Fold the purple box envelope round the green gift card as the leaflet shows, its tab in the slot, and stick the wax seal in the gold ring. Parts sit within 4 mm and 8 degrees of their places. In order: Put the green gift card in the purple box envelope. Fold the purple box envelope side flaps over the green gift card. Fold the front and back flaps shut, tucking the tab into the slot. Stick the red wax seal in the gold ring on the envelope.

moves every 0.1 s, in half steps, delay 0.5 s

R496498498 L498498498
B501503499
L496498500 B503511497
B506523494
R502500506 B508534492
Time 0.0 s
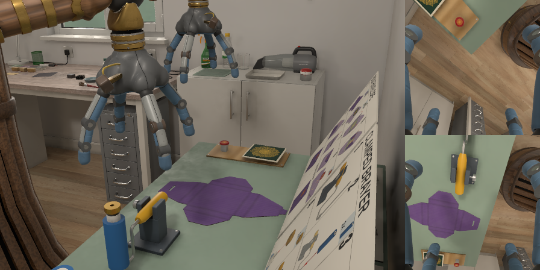C520 R466570433503600503448499585195t500390679i609500679m500609679r391500679e371511385 L495559548500600500461500408196t500610679i610500679m500390679r390500679e430498629

B511542490
B513548488
B514552486
L498498498 B514553486
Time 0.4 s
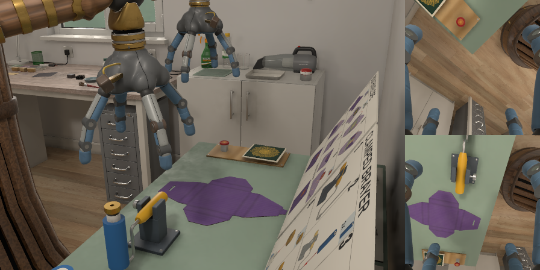C520 R467570434503600503449499586195t500390679i609500679m500609679r391500679e373511388 L498558550500600500460500408196t500610679i610500679m500390679r390500679e434498632

B513551487
B512547488
B511541489
B509533491
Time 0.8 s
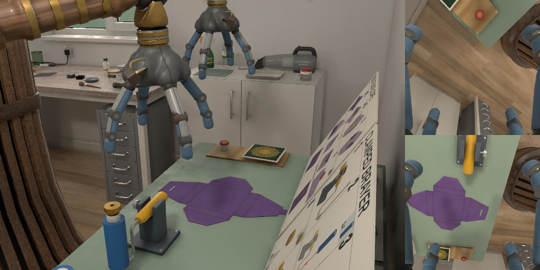C520 R479570448503600502452499588195t500390679i609500679m500609679r391500679e382511404 L513559562500600500457500410196t500610679i610500679m500390679r390500679e452498646

B506524494
B503513497
hold
hold
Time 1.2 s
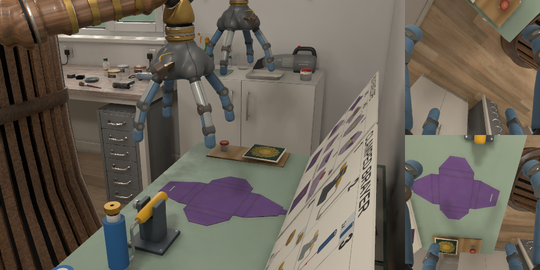C520 R490570460503600502455499589195t500390679i609500679m500609679r391500679e391511419 L529559573500600500453500412196t500610679i610500679m500390679r390500679e470498658

hold
hold
hold
hold
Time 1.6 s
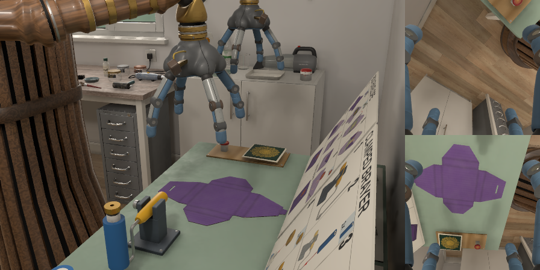C520 R494570464502600502456499590195t500390679i609500679m500609679r391500679e394511424 L534559576499600500452499412196t500610679i610500679m500390679r390500679e476498662

hold
hold
hold
hold
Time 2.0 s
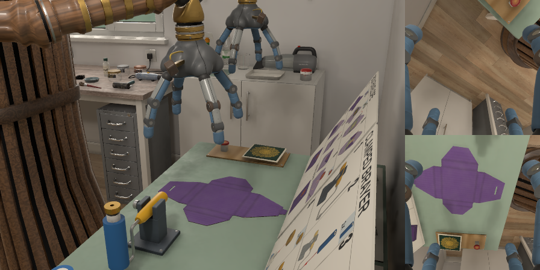C520 R493570463503600502456499590195t500390679i609500679m500609679r391500679e394511424 L533559575500600500452500412196t500610679i610500679m500390679r390500679e476498662

Le497512490
Le483532478
Le473544467
Le471546464
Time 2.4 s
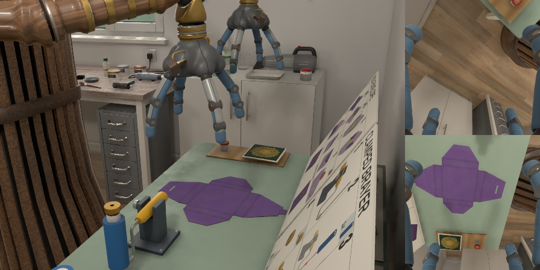C520 R493570463503600502456499590195t500390679i609500679m500609679r391500679e394511424 L533559576500600500452500412196t500610679i610500679m500390679r390500679e476498662

Le472544461
Le474542459
Le476540459
Le476538457
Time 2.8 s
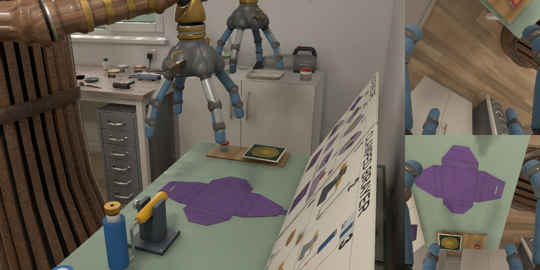C520 R493570463503600502456499590195t500390679i609500679m500609679r391500679e394511424 L533559576500600500452499412196t500610679i610500679m500390679r390500679e472504659

Le478536455
Le478534455
Le480532454
Le480528454
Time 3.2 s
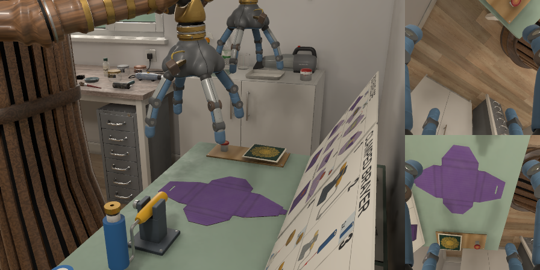C520 R493570463503600502456499590195t500390679i609500679m500609679r391500679e394511424 L533559575499600499452499412196t500610679i610500679m500390679r390500679e465513651

Le485522462
hold
hold
hold
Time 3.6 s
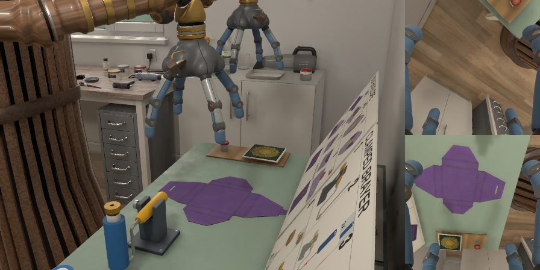C520 R493570463503600502456499590195t500390679i609500679m500609679r391500679e394511424 L533559575499600499452499412196t500610679i610500679m500390679r390500679e459521641

hold
hold
L496500501
L494500501
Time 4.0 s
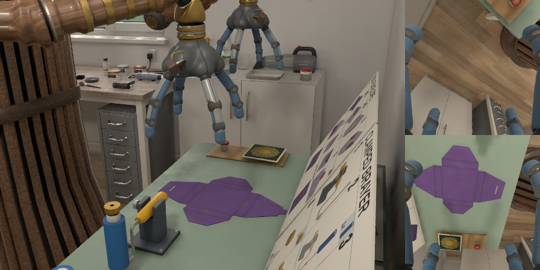C520 R493570463503600502456499590195t500390679i609500679m500609679r391500679e394511424 L533559575500600500452500412196t500610679i610500679m500390679r390500679e456524636

L492502499
L492502499498502500500
L492502499
L490504499498502502500
L488504500
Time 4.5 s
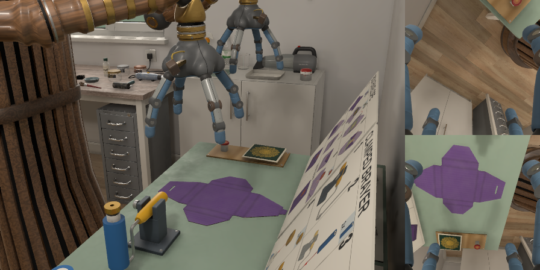C520 R493570463503600502456499590195t500390679i609500679m500609679r391500679e394511424 L533559576500600500452500412196t500610679i610500679m500390679r390500679e456524637

L488504500498502502500
L488506500
L486508500498502502500
L484506498496504503500e487506492
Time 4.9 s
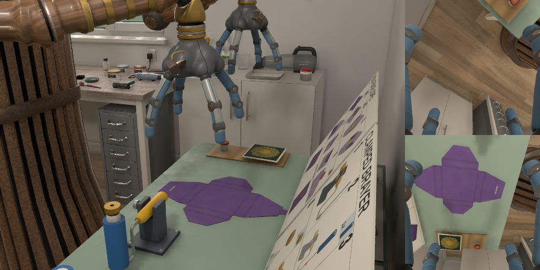C520 R493570463503600502456499590195t500390679i609500679m500609679r391500679e394511424 L532560575499600499451499413196t500610679i610500679m500390679r390500679e454524637

L484506498496504501500e485508492
L483508496496504501500e487506494
L483508496496504503500e489506493
L481508497496504503500e489506491
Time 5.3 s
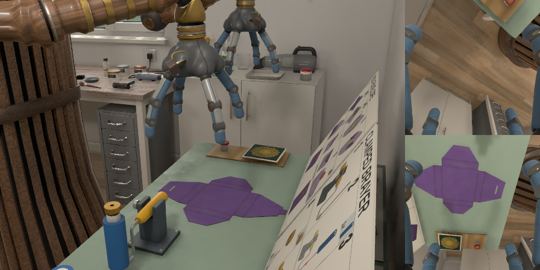C520 R493570463503600502456499590195t500390679i609500679m500609679r391500679e394511424 L530561575498600498450497413196t500610679i610500679m500390679r390500679e452525637

L481508495496504503500e487506492
L481508493496504503500e485506492
L481508493494504501500e484506490
L481508491494504501500e483508490
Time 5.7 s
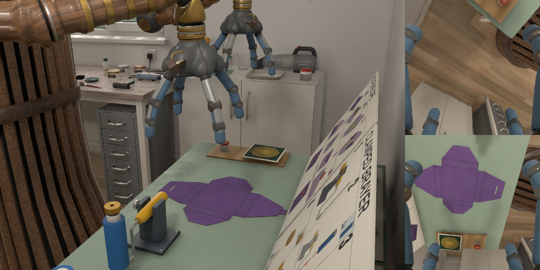C520 R493570463503600502456499590195t500390679i609500679m500609679r391500679e394511424 L527563574496600495447493415196t500610679i610500679m500390679r390500679e448527635

L481506491494504503500e484508488
L478506489494506503500e484508486
L480506487494506501500e482508484
L482506486492506501500e482508484
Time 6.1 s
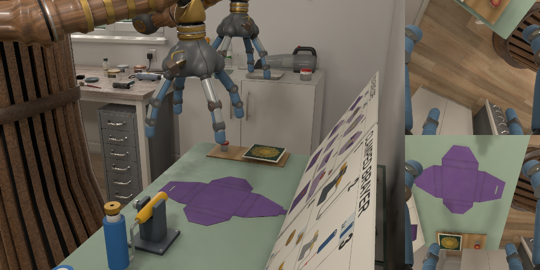C520 R493570463503600502456499590195t500390679i609500679m500609679r391500679e394511424 L523565573494599492445490417196t500610679i610500679m500390679r390500679e444528634

L482504484492506501500e481508482
L481502482492506499500e481508480
L483500482492506499500e481510478
L483500480492506499500e483510476
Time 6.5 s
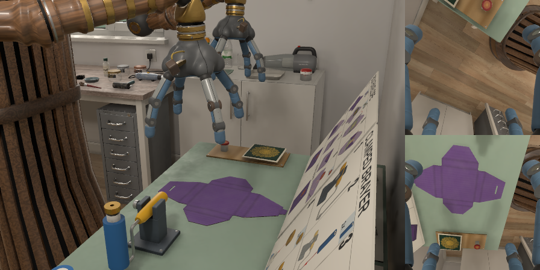C520 R493570463503600502456499590195t500390679i609500679m500609679r391500679e394511424 L519567570493599487442485420196t500610679i610500679m500390679r390500679e439530632

L485500478490506499500e482510474
L487498478490508499500e482508474
L489494477490508497500e484508472
L491492475490506497500e484508470
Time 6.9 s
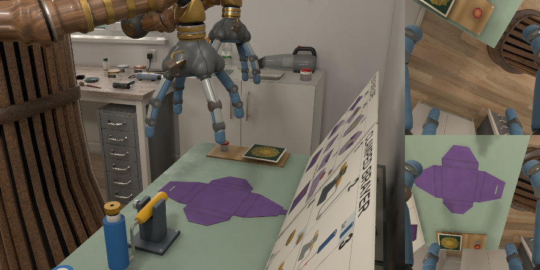C520 R493570463503600502456499590195t500390679i609500679m500609679r391500679e394511424 L516568567492598481438481424196t500610679i610500679m500390679r390500679e434531629

L492492473489506495500e485510468
L494490473489506495500e487508467
L498488474489506495500e491508467
L500484472489508493500e493508467
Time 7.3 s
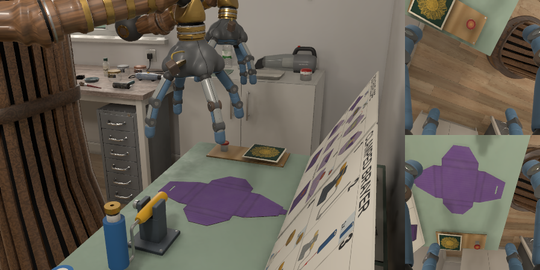C520 R493570463503600502456499590195t500390679i609500679m500609679r391500679e395511424 L513568561492596475434476429196t500610679i610500679m500390679r390500679e430533625

L502482471489508491500e493508467
L506480471487506492500e493506465
L508478471487506492500e497504464
L510476472489508491500e499504466
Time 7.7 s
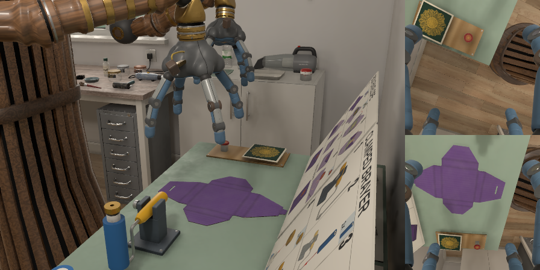C520 R493570463503600502456499590195t500390679i609500679m500609679r391500679e395511424 L512566555494594467430472434196t500610679i610500679m500390679r390500679e427534619

L512472472488508489500e501504466
L517470474488506487500e503506465
L519468475490506485500e506506467
L521466477490506485500e508502467
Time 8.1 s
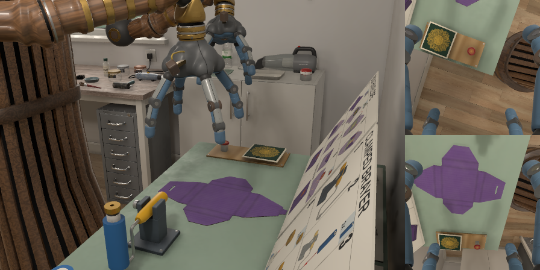C520 R493570463503600502456499590195t500390679i609500679m500609679r391500679e395511424 L514562548497591459425471441196t500610679i610500679m500390679r390500679e425536613

L523462479490506485500e512500468
L526460480490506485500e514502470
L528460482490506483500e516502470
L530458486492506483500
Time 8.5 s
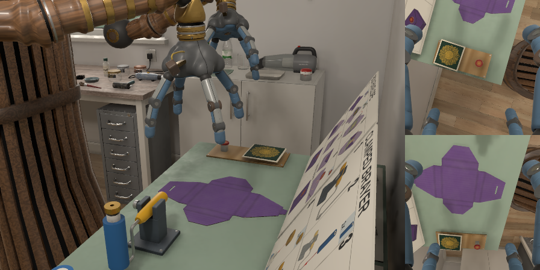C520 R493570463503600502456499590195t500390679i609500679m500609679r391500679e395511424 L518556542503587451419473448196t500610679i610500679m500390679r390500679e425537606

L533454487491506481500
L533452489491506481500
L533452493493506481500
L536450495495506478500
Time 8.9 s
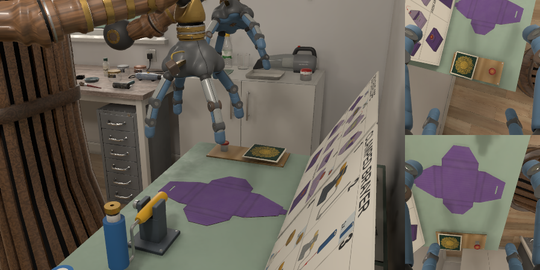C520 R493570463503600502456499590195t500390679i609500679m500609679r391500679e394511424 L524548537510583445414479454196t500610679i610500679m500390679r390500679e427537600

L536448499495504478500
L536446501495504478500e526496486
L537446505497504476500
L546436510496506472500
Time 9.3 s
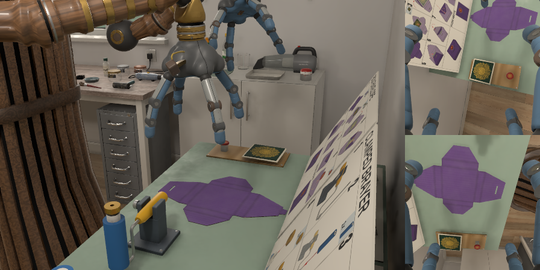C520 R493570463503600502456499590195t500390679i609500679m500609679r391500679e394511424 L532538534518577439409489459196t500610679i610500679m500390679r390500679e432537595

L548430514498506470500
L540438513500504474500e538494497
L534444513501504476500e533494504
L535438519502506473500e537494505
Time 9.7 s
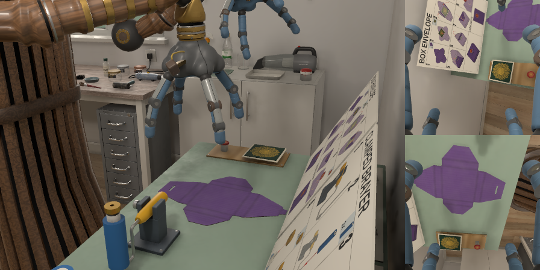C520 R493570463503600502456499590195t500390679i609500679m500609679r391500679e394511424 L539528533526573436407500463196t500610679i610500679m500390679r390500679e436536592

L531440518504508473500e537492505
L528442516506508471500e537492507
L526440517508510471500e540492509
L521438517512514468500e542488512
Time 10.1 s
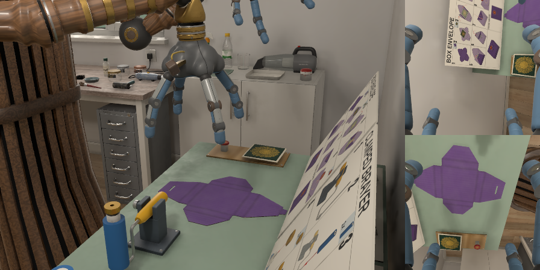C520 R493570463503600502456499590195t500390679i609500679m500609679r391500679e394511424 L549515535537566435408519466196t500610679i610500679m500390679r390500679e444535591

L516438514517518465500e542486514
L512438513521520463500e545486518
L510438513523522463500e547484522
L506440513527526462500e548482526
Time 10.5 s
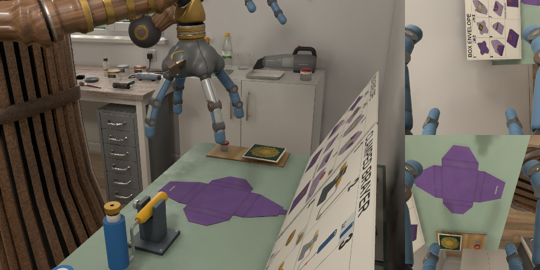C520 R493570463503600502456499590195t500390679i609500679m500609679r391500679e394511424 L557501539546560435412539473196t500610679i610500679m500390679r390500679e453533593

L502442512531528459500e546480528
L498446512533528459500e545480532
L494452513535528461500e543478536
L492458515537528463500e542476541
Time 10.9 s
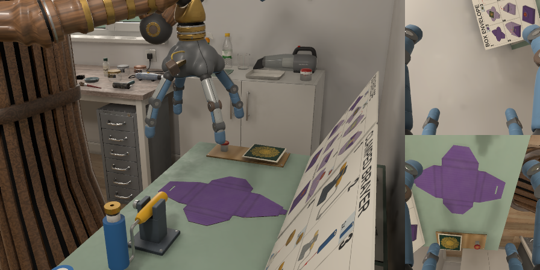C520 R493570463503600502456499590195t500390679i609500679m500609679r391500679e394511424 L561488542553556436424564493196t500610679i610500679m500390679r390500679e462530597

L490464516540528464500e538476541
L490470517538526467500e534476544
L490474517536524469500e531476546
L488480518536524471500e527476549
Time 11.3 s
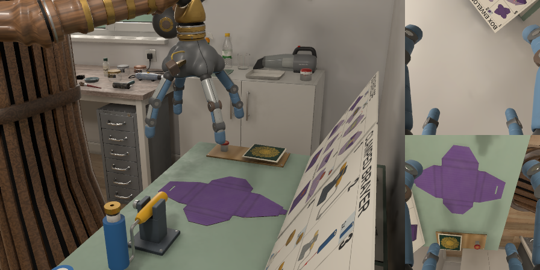C520 R493570463503600502456499590195t500390679i609500679m500609679r391500679e394511424 L562476545556555438449582525196t500610679i610500679m500390679r390500679e472526604

L488486518535522475500e523474549
L490490517532518480500e519474548
L492494515528516484500e515476548
L492500513524512487500e509478549
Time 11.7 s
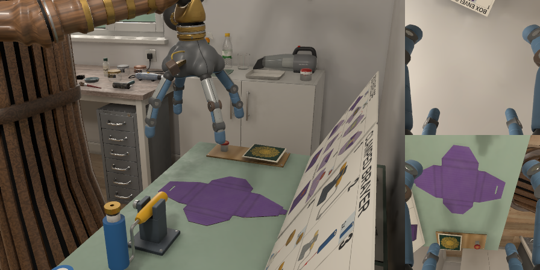C520 R493570463503600502456499590195t500390679i609500679m500609679r391500679e394511424 L561469549559557443480579558196t500610679i610500679m500390679r390500679e479521614

L494504513521510489500e505480548
L494508513517508492500e502480546
L494510513513504494500e500482546
L495514511512502496500e498482545
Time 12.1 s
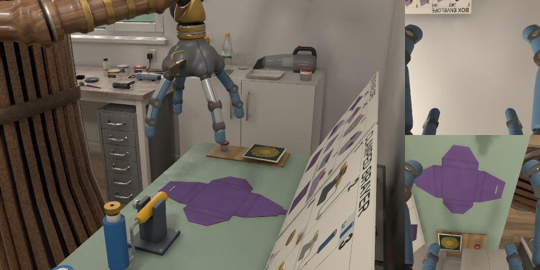C520 R493570463503600502456499590195t500390679i609500679m500609679r391500679e394511424 L559466553561560449504563578196t500610679i610500679m500390679r390500679e483515625

L495516511510502499500e496480543
L493520511508500501500e492482542
L493522511506500501500e492484542
L493524511506500501500e489484540
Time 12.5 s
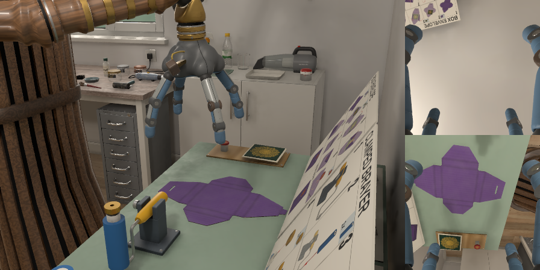C520 R493570463503600502456499590195t500390679i609500679m500609679r391500679e394511424 L559468556563563454514549586196t500610679i610500679m500390679r390500679e482511635

L491524511506500501500e489484538
L489526512505498503500e487484536
L490526514505498503500e487484534
L490526514506498503500e489484536
